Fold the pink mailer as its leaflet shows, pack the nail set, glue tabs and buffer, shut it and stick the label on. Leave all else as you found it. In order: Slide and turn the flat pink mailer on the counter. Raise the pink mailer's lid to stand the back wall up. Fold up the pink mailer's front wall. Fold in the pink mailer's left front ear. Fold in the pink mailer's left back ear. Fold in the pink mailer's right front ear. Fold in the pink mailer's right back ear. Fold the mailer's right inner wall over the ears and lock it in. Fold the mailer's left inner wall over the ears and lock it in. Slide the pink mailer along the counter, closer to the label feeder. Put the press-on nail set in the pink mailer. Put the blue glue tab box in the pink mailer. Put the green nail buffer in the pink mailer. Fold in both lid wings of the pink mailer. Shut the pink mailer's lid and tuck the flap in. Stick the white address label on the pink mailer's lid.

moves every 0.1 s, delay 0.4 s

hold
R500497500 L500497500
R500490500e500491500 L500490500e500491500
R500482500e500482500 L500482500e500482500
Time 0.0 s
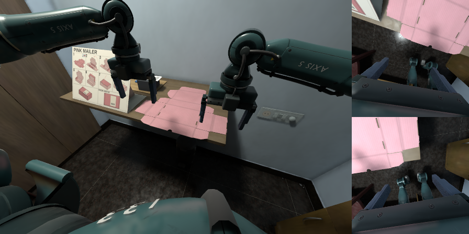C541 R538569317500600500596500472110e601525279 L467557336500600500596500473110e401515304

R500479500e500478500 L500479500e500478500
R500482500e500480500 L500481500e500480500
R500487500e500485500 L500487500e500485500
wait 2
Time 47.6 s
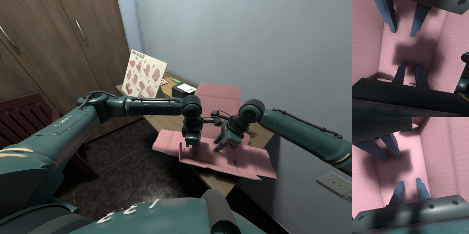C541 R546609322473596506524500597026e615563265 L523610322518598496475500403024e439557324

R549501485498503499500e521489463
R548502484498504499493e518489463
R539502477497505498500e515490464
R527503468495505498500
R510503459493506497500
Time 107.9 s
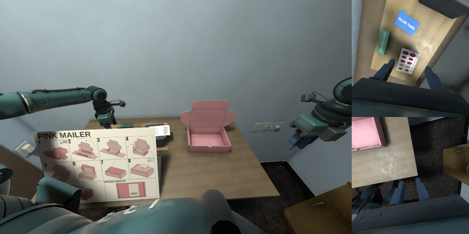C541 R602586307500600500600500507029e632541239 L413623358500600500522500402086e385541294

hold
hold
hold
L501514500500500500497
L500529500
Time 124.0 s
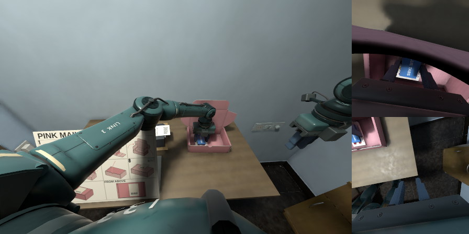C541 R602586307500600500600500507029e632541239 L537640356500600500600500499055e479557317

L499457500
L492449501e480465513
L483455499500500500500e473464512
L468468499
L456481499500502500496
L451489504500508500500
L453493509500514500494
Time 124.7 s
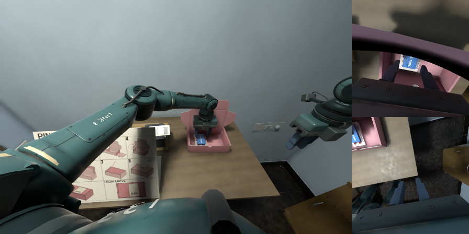C541 R602586307500600500600500507029e632541239 L534623356500600500600500499055e470544322

L454496511499518500500e462495501
L454496511499519501497e463494498
L454496510500518501500e463495496
L455496508500518500500e462498494
L455497506500518500500e462499492
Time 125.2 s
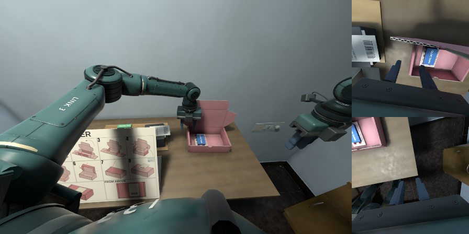C541 R602586307500600500600500507029e632541239 L511615358501600500599500484048e445537326

L455498504500518500500e463498490
L455499501500518500500e466496489
L455500500500519500500
L455500500500519501500
L455500500500518501500
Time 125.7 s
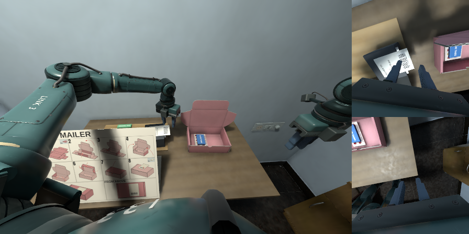C541 R602586307500600500600500507029e632541239 L486613362500600500588500452045e425535322

L455500501500518500500
L454500502500518500500
L454501507500518500500e478500485
L455501512500518500500
L456501520500518500500
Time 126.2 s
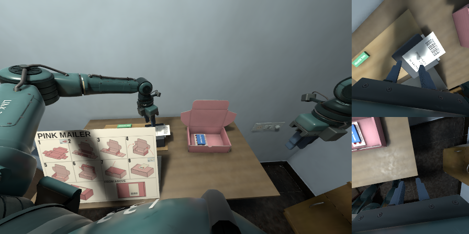C541 R602586307500600500600500507029e632541239 L462612362500600500566500425045e406536314

L456502526500518501500
L458502531500517501500
L460503533500516500500
L461507533501516500500e515509512
L464514530501515500500e521512514
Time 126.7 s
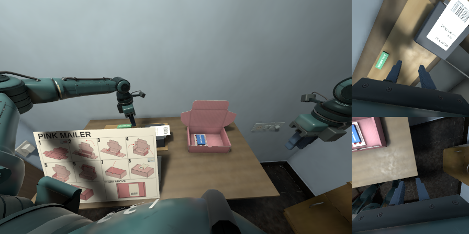C541 R602586307500600500600500507029e632541239 L437613369500600500537500407045e398538308

L475527520501510500500e520517514
L488535510501505500500
L496528504
L499514502
L500504501
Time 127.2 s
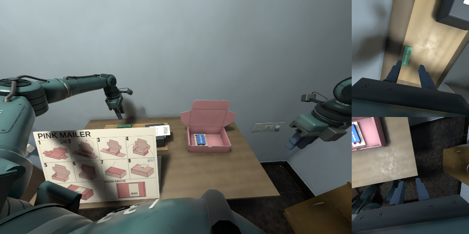C541 R602586307500600500600500507029e632541239 L416618385501600500510499400045e407544314

L501501501
hold
hold
L500514497500500500496
L501527495500499500500
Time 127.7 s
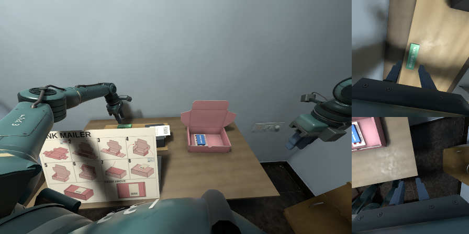C541 R602586307500600500600500507029e632541239 L413628387500600500507500400045e410549316

L501530496
L500525499
L500519499
L500512500
L500506500
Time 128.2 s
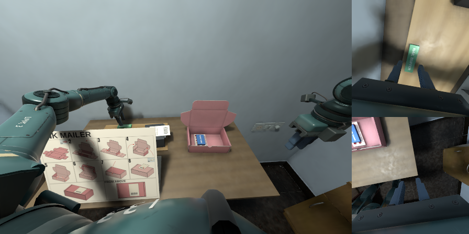C541 R602586307500600500600500507029e632541239 L414635385500600500508500400041e412554316

hold
hold
L500503499499500500492
hold
L500503499
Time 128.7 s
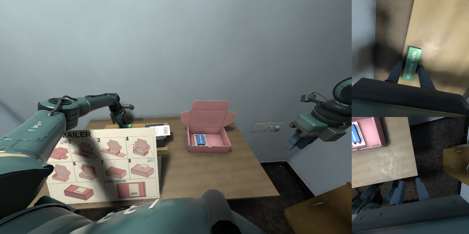C541 R602586307500600500600500507029e632541239 L414642386500600500508500400041e414558317

hold
L500503499500500500491
hold
L500503499
hold
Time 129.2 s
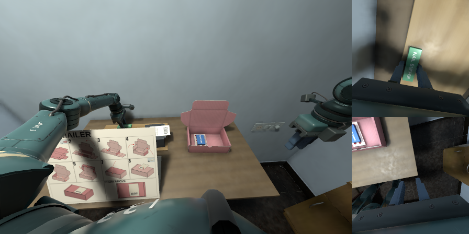C541 R602586307500600500600500507029e632541239 L414642386500600500508500400033e415558317

L500503499499500500496
hold
L500501499
L500489499
L500474499
L499459500e484472496
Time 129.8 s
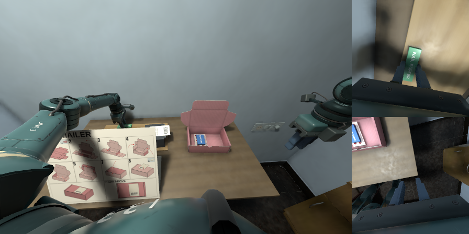C541 R602586307500600500600500507029e632541239 L414642386500600500508500400027e415558317

L499452500
L500452500500500500500
L500457500
L500471500
L500486500
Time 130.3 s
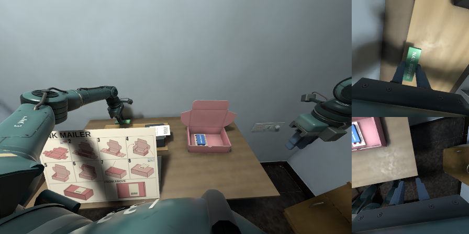C541 R602586307500600500600500507029e632541239 L414626385500600500508500400027e408547315

hold
hold
L500500500
hold
hold
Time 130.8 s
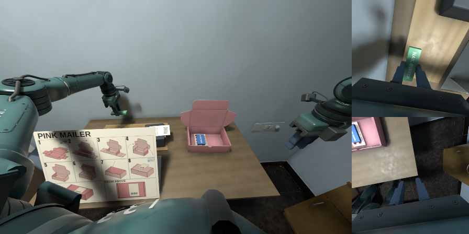C541 R602586307500600500600500507029e632541239 L414613385500600500508500400027e405541313

B500498501
B501494503
B502490505
B503486507
B504482509
B505479511
B506475513
B506472514
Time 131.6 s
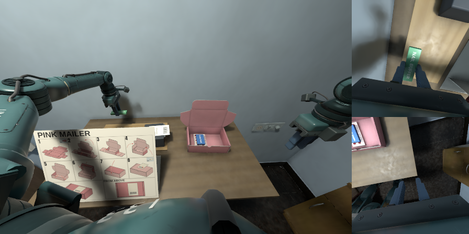C541 R602586307500600500600500507029e633541239 L414613385500600500508500400027e406541313

B507470515
B507468517
B508465518
B508464518
B508463519
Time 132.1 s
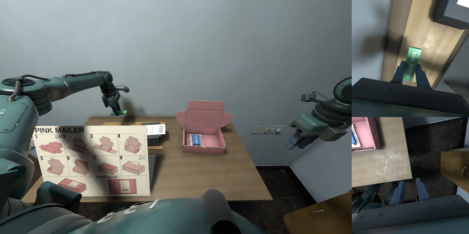C541 R602586307500600500600500507029e634541240 L414613385500600500508500400027e406541312

B508462519
B509462519
B509462519
B508463519
B508464519
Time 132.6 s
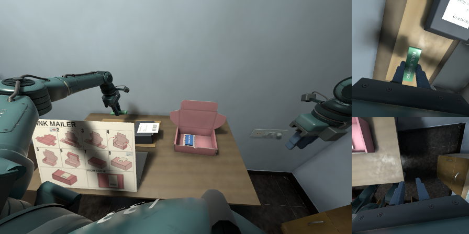C541 R602586307500600500600500507029e634541240 L414613385500600500508500400027e406541312

B508466518
B507468517
B506470515
B506473514
B506476512
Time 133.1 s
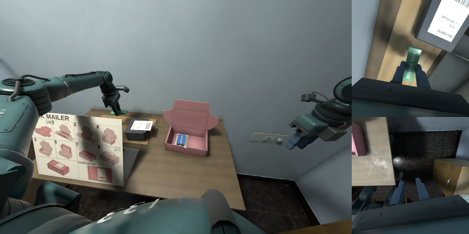C541 R602586307500600500600500507029e634541240 L414613385500600500508500400027e406541312

B505479510
B504482509
B503487507
B502491505
B501495503
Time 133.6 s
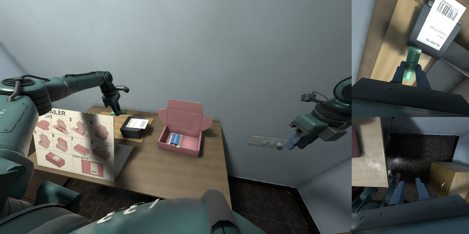C541 R602586307500600500600500507029e633541240 L414613385500600500508500400027e406541313

hold
hold
L520500494500493500500
L541500488500487500500
L550500485500484500500
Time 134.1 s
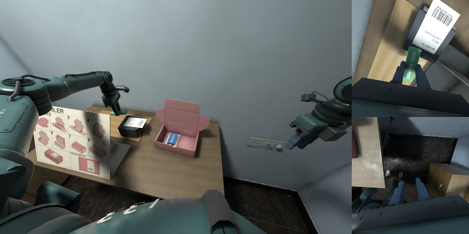C541 R602586307500600500600500507029e632541239 L414613385500600500508500400027e405541313

L549500485500484500500e505493503
L549500485499484500500e509493505
L549500485499484500500e512495507
L549501484500483500500e513497508
L547501484500483500500e515496508
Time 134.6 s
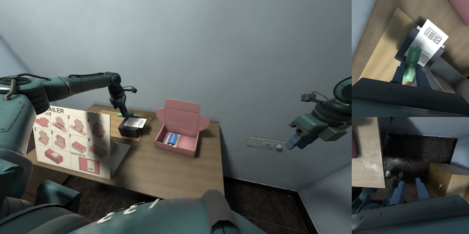C541 R602586307500600500600500507029e632541239 L430613380500600500527500404027e405539313

L544501485500483499500
L540502485499482499500
L536502486500482500500
L532504486500482500500
L530503486500482500500
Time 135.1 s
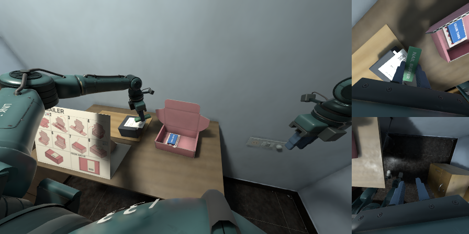C541 R602586307500600500600500507029e632541239 L457613372499600500555501416027e413536317

L529503486500482500500e515498506
L529504486500483500500e517496506
L530504486499483500500
L535505485500482499500
L540506485500483499500
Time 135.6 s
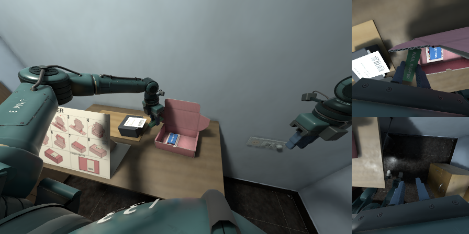C541 R602585307500600500600500507029e632540239 L475614365500600500579500439027e421536321

L544508485500487500500e533503507
L546509486500492500500e540503507
L545509487500496500500
L540508490
L527506494
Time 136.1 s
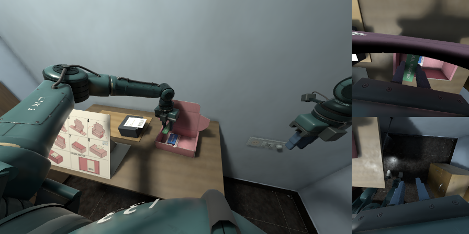C541 R602586307500600500600500507029e632541239 L495618357500600500594500467027e435537325

L513503497
L504501499
hold
hold
L500519500
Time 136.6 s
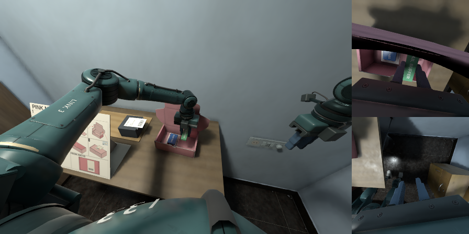C541 R602586307500600500600500507029e632541239 L514622352500600500596500472027e449541326

L500538499
L500544498e511523499
L500539500
L500528500
L500517500500500500511
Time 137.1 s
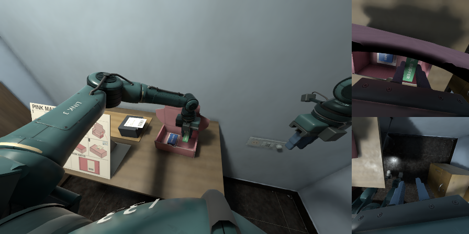C541 R602586307500600500600500507029e632541239 L515630351500600500596500472027e451546326

L500507500
L500502500
hold
hold
hold
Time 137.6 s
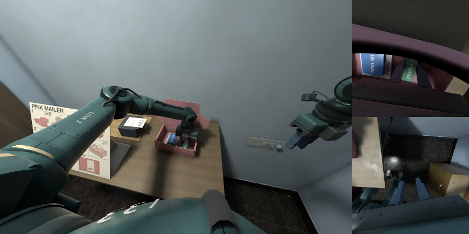C541 R602585307500600500600500507029e632541239 L515643351500600500596500472038e455553325

L499479500
L498457501500501500500
L493448502500504499500e481467503
L485454502500508499500e477469501
L477466504500513499500
R498500502500499500500 L472477504500517498497
R490501511503493503500 L468483504500519498500
